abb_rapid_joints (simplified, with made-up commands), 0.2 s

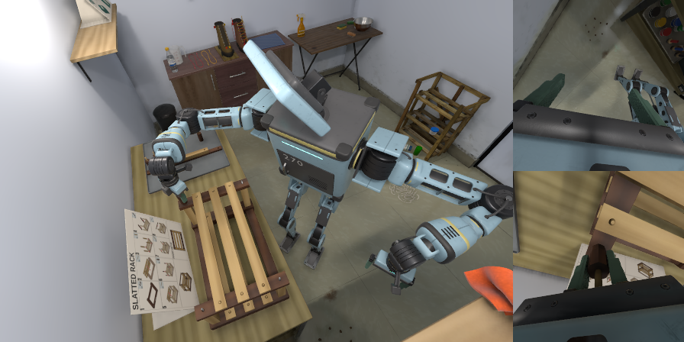R joints 104 60 -80 97 90 -99 -143, 487 -366 263, 0 0 -100, 0 100 0, 29. L joints 116 101 -116 134 -103 80 -145, 261 435 135, 0 0 -100, 0 -100 0, 110. Torso joints 483. Base. Camera 690 284 1084, -46 -44 -77, -60 80 -9
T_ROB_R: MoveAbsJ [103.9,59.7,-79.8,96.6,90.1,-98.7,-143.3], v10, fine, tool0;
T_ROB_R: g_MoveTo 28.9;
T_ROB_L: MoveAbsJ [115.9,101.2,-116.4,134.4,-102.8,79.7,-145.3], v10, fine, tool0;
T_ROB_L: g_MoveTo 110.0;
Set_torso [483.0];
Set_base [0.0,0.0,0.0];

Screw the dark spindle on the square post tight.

T_ROB_R: MoveAbsJ [104.9,59.8,-80.9,96.7,90.5,-98.4,-119.2], v30, fine, tool0;
T_ROB_R: g_MoveTo 23.0;
T_ROB_L: MoveAbsJ [116.0,101.3,-116.2,134.5,-102.7,79.8,-145.3], v10, fine, tool0;
Set_base [0.0,0.1,0.0];
